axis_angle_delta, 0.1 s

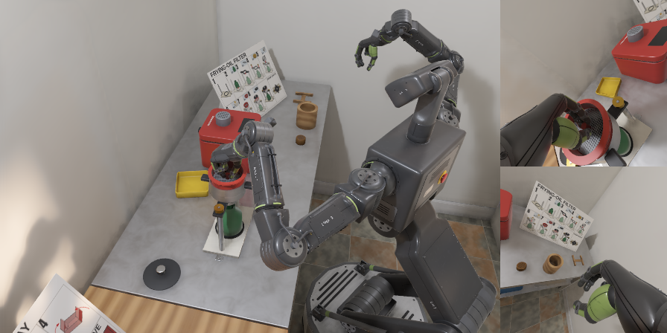R 402 -310 344, -1 0 -100, 99 -16 -1, 25, tips 15 27 124, 24 67 125, 6 67 125, -10 40 66, -21 39 59. L 374 422 255, 1 1 -100, -97 -24 -1, 5, tips 15 -38 124, 23 -57 125, 6 -59 125, -10 -43 56, -22 -42 51. Base. Camera -319 1006 1049, 55 -53 -65, -70 -72 0

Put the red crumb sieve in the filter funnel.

right position: 0.0 0.0 0.0; thumb: 0.0 -0.1 0.0; index: 0.0 0.0 0.0; middle: 0.0 0.0 0.0; ring: 0.0 0.0 0.0; little: 0.0 0.0 0.0
left position: 0.0 0.0 -0.5; gripper: 0.0; thumb: -0.1 -1.2 -0.5; index: -0.1 0.7 -0.2; middle: 0.0 0.7 -0.3; ring: 0.0 0.0 0.0; little: 0.0 0.0 0.0
